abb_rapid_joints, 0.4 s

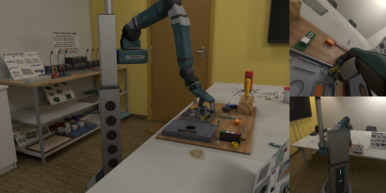R joints 58 61 108 -27 -1, 351 -443 50, 0 0 -100, 53 -85 0, 14, tips 16 30 124, 22 60 125, 4 60 125. Torso joints 737. Base. Camera -194 -1507 416, 21 95 -22, 98 -22 -1
MoveAbsJ [58.3,61.3,108.4,-26.7,-0.6], vmax, fine, tool0;
g_MoveTo 14.2;
Set_thumb [15.6,30.4,124.0];
Set_index [21.6,59.6,125.1];
Set_middle [4.5,59.6,125.1];
Set_torso [737.1];
Set_base [0.0,0.0,0.0];

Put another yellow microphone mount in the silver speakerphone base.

MoveAbsJ [58.4,62.1,107.6,-26.9,-0.8], vmax, fine, tool0;
g_MoveTo 0.1;
Set_thumb [15.8,40.4,121.2];
Set_index [21.0,53.2,123.1];
Set_middle [4.7,55.6,123.4];
